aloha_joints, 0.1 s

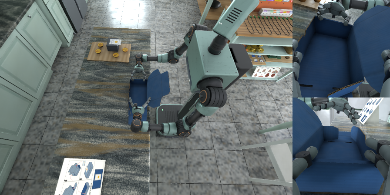R joints 11 14 71 101 -95 -13, 461 -111 967, -2 100 -3, 99 2 10, 78, tips 0 -48 145, 12 47 147, -12 47 147. L joints 7 15 94 88 -96 22, 439 99 1004, -6 -95 -30, -98 0 20, 126, tips 0 77 145, 12 -77 146, -12 -74 147. Torso joints 793. Base. Camera 411 538 1910, -2 -45 -89, -100 -2 3
[0.127, 0.258, 1.647, 1.543, -1.671, 0.393, 1.00, 0.000, 0.077, 0.145, 0.012, -0.077, 0.146, -0.012, -0.074, 0.147, 0.191, 0.241, 1.239, 1.771, -1.661, -0.232, 0.62, 0.000, -0.048, 0.145, 0.012, 0.047, 0.147, -0.012, 0.047, 0.147, 0.793, 0.000, 0.000, 0.000]

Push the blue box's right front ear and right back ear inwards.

[0.087, 0.244, 1.779, 1.436, -1.732, 0.511, 1.00, 0.000, 0.076, 0.145, 0.012, -0.075, 0.147, -0.012, -0.075, 0.147, 0.199, 0.237, 1.200, 1.757, -1.669, -0.244, 0.62, 0.000, -0.048, 0.146, 0.012, 0.047, 0.147, -0.012, 0.046, 0.147, 0.792, 0.000, 0.000, 0.000]
